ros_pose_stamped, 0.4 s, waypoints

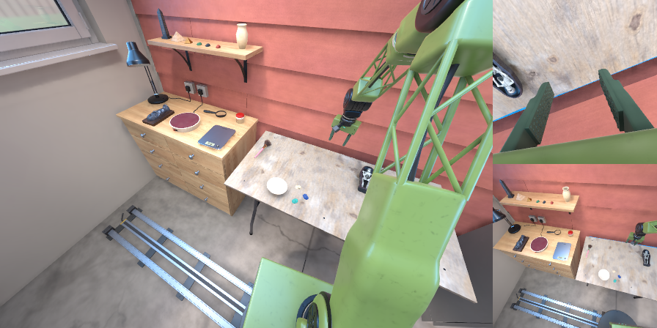R 831 -1 927, 10 -4 -99, 36 93 0, 63. Base. Camera 15 222 1488, 64 23 -73, 34 -94 0
pose: {position: {x: 0.8312, y: -0.0005, z: 0.9273}, orientation: {x: 0.181, y: 0.982, z: -0.011, w: 0.053}}
gripper: {position: 0.0625}
base: {forward: 0.0000, left: 0.0000, turn_left: 0.000}

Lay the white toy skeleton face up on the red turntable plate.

pose: {position: {x: 0.8303, y: -0.0859, z: 0.8973}, orientation: {x: 0.154, y: 0.988, z: -0.006, w: 0.034}}
gripper: {position: 0.0193}
base: {forward: 0.0000, left: -0.0007, turn_left: 0.000}
